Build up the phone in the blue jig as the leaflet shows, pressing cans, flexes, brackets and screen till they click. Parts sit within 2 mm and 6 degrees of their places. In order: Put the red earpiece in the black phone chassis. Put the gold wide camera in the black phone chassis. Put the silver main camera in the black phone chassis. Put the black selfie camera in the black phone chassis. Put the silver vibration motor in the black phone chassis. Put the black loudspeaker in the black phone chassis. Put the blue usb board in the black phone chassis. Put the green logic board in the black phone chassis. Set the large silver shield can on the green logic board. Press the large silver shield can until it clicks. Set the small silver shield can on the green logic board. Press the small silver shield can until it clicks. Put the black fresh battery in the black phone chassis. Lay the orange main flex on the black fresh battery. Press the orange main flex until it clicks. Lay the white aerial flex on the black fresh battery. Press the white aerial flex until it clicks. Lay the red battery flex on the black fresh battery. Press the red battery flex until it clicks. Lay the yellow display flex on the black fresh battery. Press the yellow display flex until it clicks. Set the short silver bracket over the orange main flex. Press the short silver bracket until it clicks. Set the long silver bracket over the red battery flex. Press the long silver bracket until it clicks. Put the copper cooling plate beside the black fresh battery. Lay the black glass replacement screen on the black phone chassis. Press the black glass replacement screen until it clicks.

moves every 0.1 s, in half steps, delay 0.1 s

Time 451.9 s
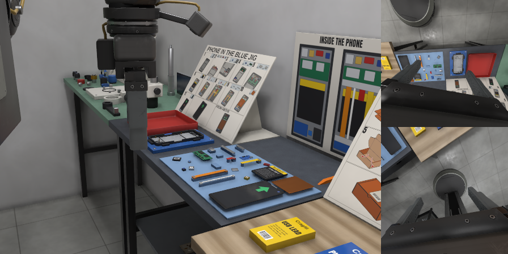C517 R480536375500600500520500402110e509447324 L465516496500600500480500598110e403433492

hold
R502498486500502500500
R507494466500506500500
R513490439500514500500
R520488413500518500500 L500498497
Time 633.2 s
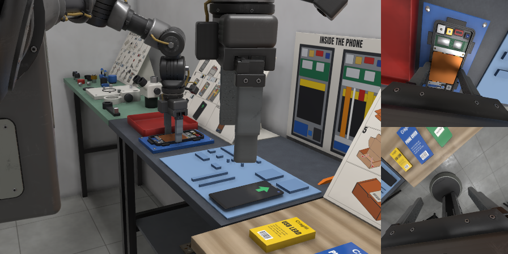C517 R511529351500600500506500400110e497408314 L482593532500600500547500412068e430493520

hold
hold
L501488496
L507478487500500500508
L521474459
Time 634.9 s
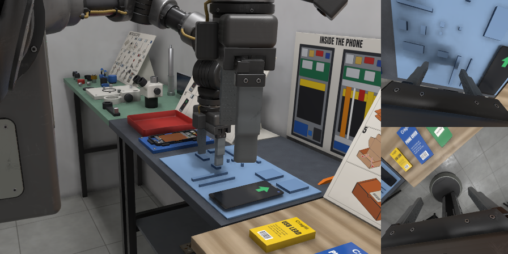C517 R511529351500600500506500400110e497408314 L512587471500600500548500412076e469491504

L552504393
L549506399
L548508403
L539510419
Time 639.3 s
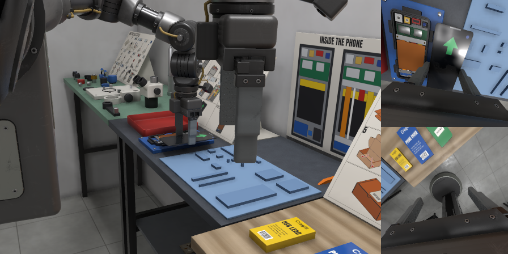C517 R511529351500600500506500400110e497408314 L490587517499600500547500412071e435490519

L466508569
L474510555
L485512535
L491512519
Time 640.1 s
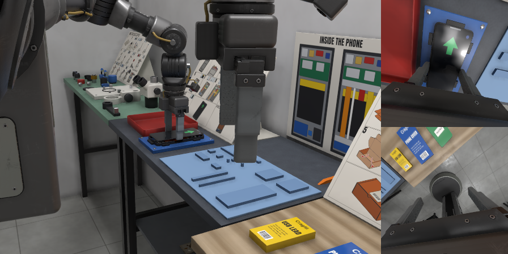C517 R511529351500600500506500400110e497408315 L483591532499600500547500412071e431492520

L500502500
L500506500
L500506497
L500504497
hold
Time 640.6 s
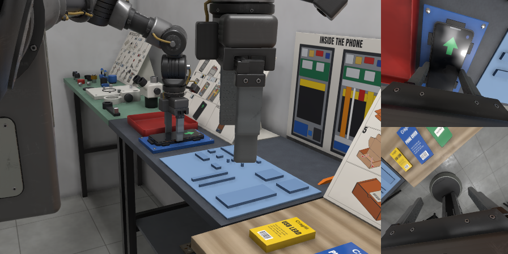C517 R511529351500600500506500400110e497408315 L483592532499600500547500412071e431493520

L500500500500500500503
hold
hold
L500500500
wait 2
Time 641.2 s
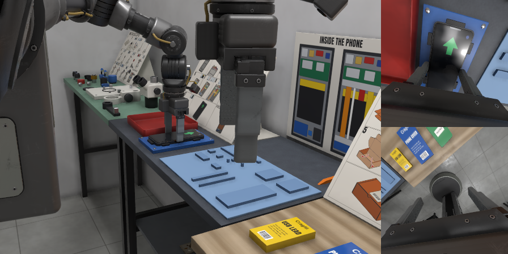C517 R511529351500600500506500400110e497408315 L483592532499600500547500412074e431493520

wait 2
L500492500
L500486500
L506486503
L510494504
L507498504501500499500
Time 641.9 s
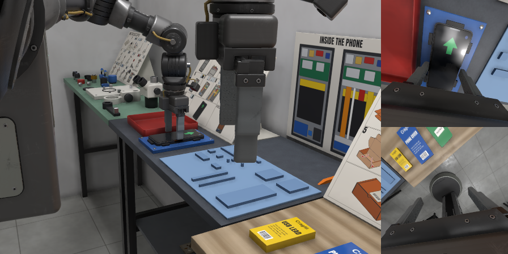C517 R511529351500600500506500400110e497408315 L483590532500600500547500412074e432492520

hold
L500500500
L500500500500500500460
L500500500500500500460
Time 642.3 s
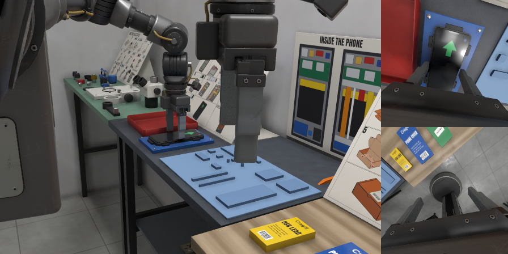C517 R511529351500600500506500400110e497408315 L484590533500600500547500412074e432492520

L501500499500500500460
L501500499500500500473
hold
hold
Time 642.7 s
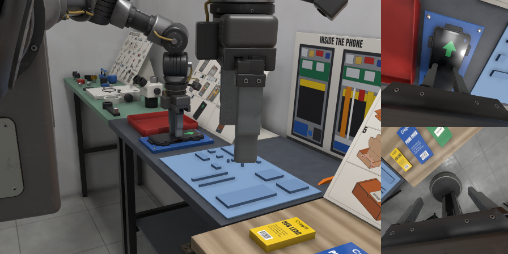C517 R511529351500600500506500400110e497408315 L484590533500600500547500412030e432492520

hold
L499506499
L499514499
L500518500
L500522500
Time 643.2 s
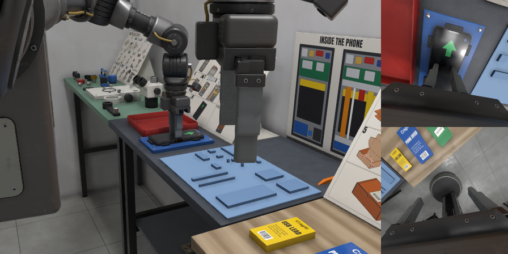C517 R511529351500600500506500400110e497408315 L484591533500600500548500412030e432493520

L499528501
L499534501
L500534500
hold
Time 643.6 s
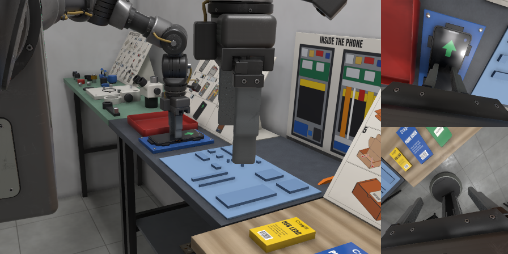C517 R510529350500600500506500400110e497408315 L484591533501600501548500412030e432493520

hold
hold
L499514501
L499494501
L496460499
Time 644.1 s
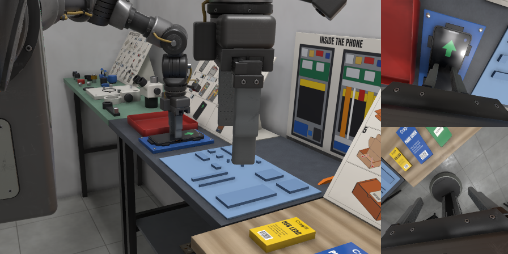C517 R510530351500600500506500400110e497408314 L484591533500600500547500412030e432493520

L491424495500500500540
L484402488500500500540
L478402485500500500540
L480414490500500500540e465464500
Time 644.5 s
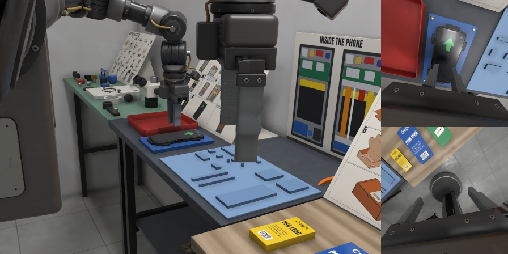C517 R511529351500600500506500400110e497408314 L482576531500600500547500412039e425486520

L483428492499500501533e476462497
L487446493e484468496
L490458493e490472496
L494478495
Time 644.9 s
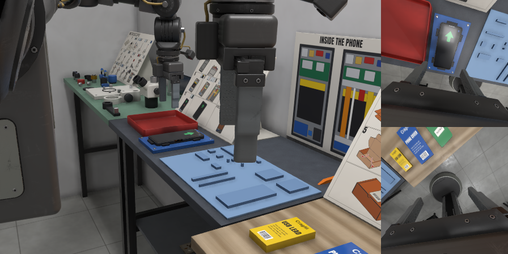C517 R511529351500600500506500400110e497408314 L479563530500600500548500412080e420480520

L499492499
hold
hold
hold
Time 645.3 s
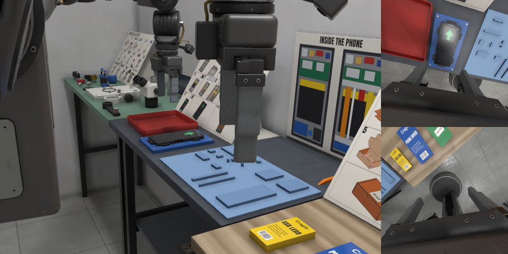C517 R511529351500600500506500400110e497408314 L478561530500600500548500412080e420479520

hold
hold
hold
hold
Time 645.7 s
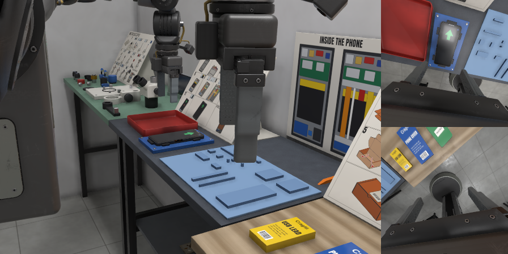C517 R511529351500600500506500400110e497408314 L478561530500600500548500412080e421479520

hold
hold
hold
hold
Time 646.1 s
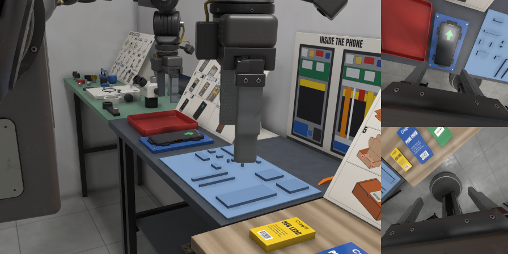C517 R511529351500600500506500400110e497408314 L478561530500600500548500412080e421479520

hold
hold
hold
hold
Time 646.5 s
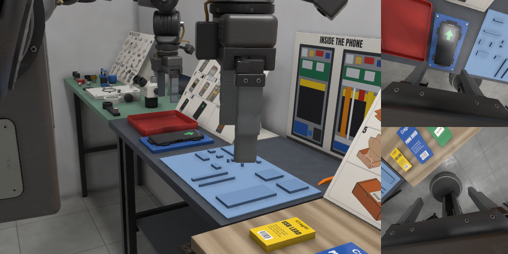C517 R511529351500600500506500400110e497408314 L478561530500600500548500412080e421479520

done
